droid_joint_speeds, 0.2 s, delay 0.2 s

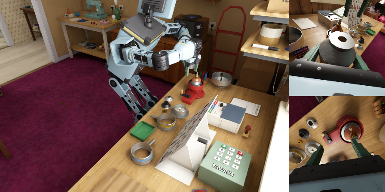R joints 127 27 -89 98 98 -94 -84, 498 -94 972, -1 0 -100, 42 91 -1, 83. L joints 102 69 -100 136 12 -13 60, 435 113 922, 49 -81 -33, -85 -52 1, 85. Torso joints 384. Base. Camera 790 -1383 1687, -38 72 -58, 90 44 -3

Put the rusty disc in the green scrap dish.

[-0.10, -0.24, -0.17, -0.27, -0.10, 0.20, -0.05, 0.25, -0.05, -0.01, 0.02, -0.01, -0.03, 0.00, 0.01, 0.36, 0.007, 0.000, 0.000, 0.00]
